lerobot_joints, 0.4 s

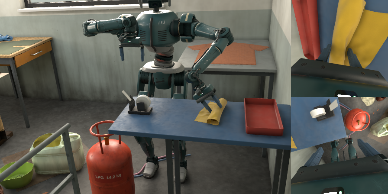R joints 100 20 -82 98 -79 100 -101, 415 -31 267, 0 0 -100, 0 -100 0, 110. L joints 92 50 -124 89 60 -81 43, 489 444 35, 7 61 -79, -9 -78 -61, 52. Torso joints 430. Base. Camera 1978 623 769, -86 -33 -40, -33 94 -7
{"right_j1.pos": 100.5, "right_j2.pos": 20.3, "right_j3.pos": -82.3, "right_j4.pos": 98.1, "right_j5.pos": -78.6, "right_j6.pos": 99.6, "right_j7.pos": -100.5, "right_grip.pos": 100, "left_j1.pos": 91.7, "left_j2.pos": 50.3, "left_j3.pos": -123.7, "left_j4.pos": 89.0, "left_j5.pos": 59.7, "left_j6.pos": -81.0, "left_j7.pos": 43.3, "left_grip.pos": 48, "t1.pos": 429.7, "forward.pos": 0.0, "left.pos": 0.0, "turn_left.pos": 0.0}

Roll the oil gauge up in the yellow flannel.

{"right_j1.pos": 100.5, "right_j2.pos": 20.1, "right_j3.pos": -82.4, "right_j4.pos": 98.0, "right_j5.pos": -78.6, "right_j6.pos": 99.7, "right_j7.pos": -100.4, "right_grip.pos": 100, "left_j1.pos": 95.0, "left_j2.pos": 58.9, "left_j3.pos": -116.1, "left_j4.pos": 88.3, "left_j5.pos": 75.3, "left_j6.pos": -76.6, "left_j7.pos": 26.9, "left_grip.pos": 82, "t1.pos": 429.6, "forward.pos": 0.1, "left.pos": 0.0, "turn_left.pos": 0.0}
